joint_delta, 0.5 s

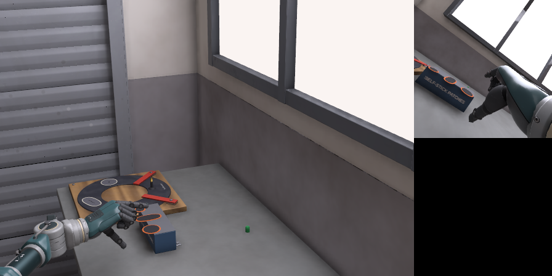R joints -18 58 -24 139 -54 -46 92, 448 -178 97, 80 6 -59, 59 5 81, 72, tips 15 -12 123, 15 106 124, 6 44 74, -10 40 66, -21 39 60. Torso joints 634. Base. Camera 66 -1438 783, 41 85 -33, 90 -44 -2

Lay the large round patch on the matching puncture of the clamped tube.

R510481480510503488468484t500512501i500488501m500500501r500500500l500500500 B500500500
